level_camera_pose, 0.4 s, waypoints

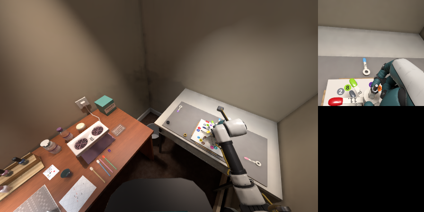R 378 584 396, -24 91 35, 87 4 50, 13, tips 17 27 107, 17 65 108, 6 44 64, -10 42 58, -22 42 52. Base. Camera 1516, 0 71 70, 100 0 0
R594646349476591535587504550013t500500500i500500500m500500500r500500500l500500500 B500500500

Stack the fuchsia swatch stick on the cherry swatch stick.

R594648349476590535587504550019t499495500i500504500
